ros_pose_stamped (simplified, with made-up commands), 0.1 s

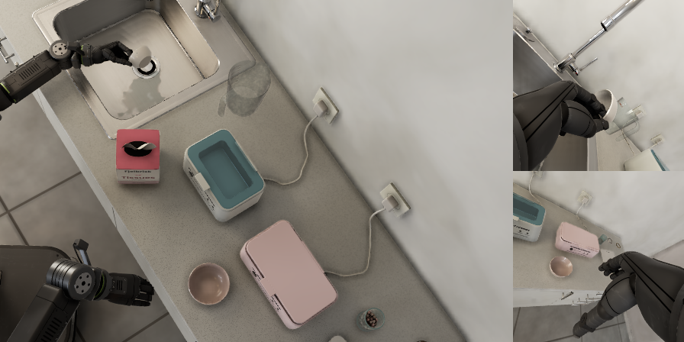R 467 -104 373, 0 0 -100, 100 0 0, 81, tips 13 -10 103, 18 89 104, 3 90 105, -11 90 102, -24 88 86. L 428 595 116, 81 -58 10, -58 -81 4, 0, tips 13 -33 104, 20 -44 104, 5 -43 104, -9 -36 47, -18 -35 43. Camera 532 -325 1793, 15 33 -93, 99 -1 16
right_pose: {position: {x: 0.4670, y: -0.1042, z: 0.3730}, orientation: {x: -0.707, y: -0.707, z: 0.001, w: 0.000}}
right_gripper: {position: 0.0806}
right_thumb: {thumb_x: 0.0125, thumb_y: -0.0103, thumb_z: 0.1033}
right_index: {index_x: 0.0178, index_y: 0.0890, index_z: 0.1043}
right_middle: {middle_x: 0.0033, middle_y: 0.0896, middle_z: 0.1053}
right_ring: {ring_x: -0.0106, ring_y: 0.0899, ring_z: 0.1022}
right_little: {little_x: -0.0237, little_y: 0.0878, little_z: 0.0858}
left_pose: {position: {x: 0.4280, y: 0.5952, z: 0.1160}, orientation: {x: 0.642, y: -0.191, z: 0.703, w: 0.239}}
left_gripper: {position: 0.0000}
left_thumb: {thumb_x: 0.0127, thumb_y: -0.0335, thumb_z: 0.1044}
left_index: {index_x: 0.0200, index_y: -0.0439, index_z: 0.1042}
left_middle: {middle_x: 0.0051, middle_y: -0.0432, middle_z: 0.1043}
left_ring: {ring_x: -0.0089, ring_y: -0.0358, ring_z: 0.0471}
left_little: {little_x: -0.0183, little_y: -0.0348, little_z: 0.0429}

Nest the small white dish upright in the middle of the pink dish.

right_pose: {position: {x: 0.4669, y: -0.1043, z: 0.3730}, orientation: {x: -0.707, y: -0.707, z: 0.001, w: 0.000}}
left_pose: {position: {x: 0.4317, y: 0.5875, z: 0.0964}, orientation: {x: 0.695, y: -0.254, z: 0.648, w: 0.178}}
left_thumb: {thumb_x: 0.0137, thumb_y: -0.0686, thumb_z: 0.0824}
left_index: {index_x: 0.0160, index_y: -0.0280, index_z: 0.0953}
left_middle: {middle_x: 0.0032, middle_y: -0.0249, middle_z: 0.0919}
left_ring: {ring_x: -0.0090, ring_y: -0.0361, ring_z: 0.0470}
left_little: {little_x: -0.0180, little_y: -0.0348, little_z: 0.0428}
